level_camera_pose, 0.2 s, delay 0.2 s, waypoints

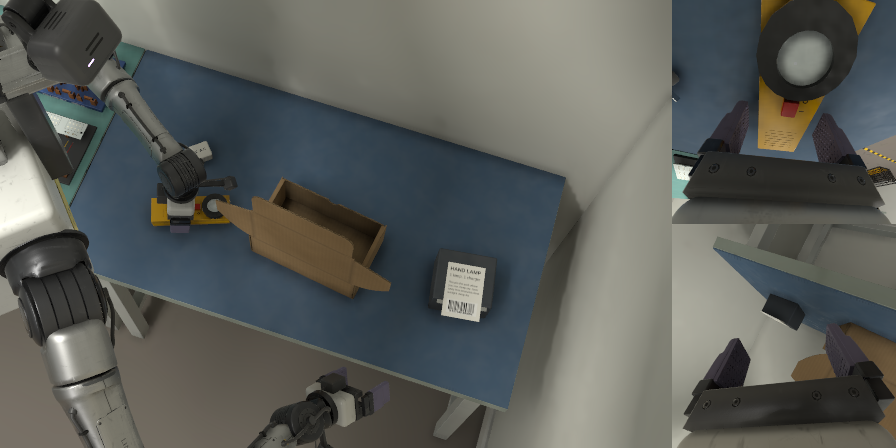R 111 1665 357, 70 51 51, -71 59 39, 94. L -262 1750 748, -14 99 -1, 5 0 -100, 80. Base. Camera 1780, 3 92 38, 100 -4 0
R528916339570551551429559539094 L434938437486599499505500400080 B500500500

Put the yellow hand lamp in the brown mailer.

L434940437487599500505500400079
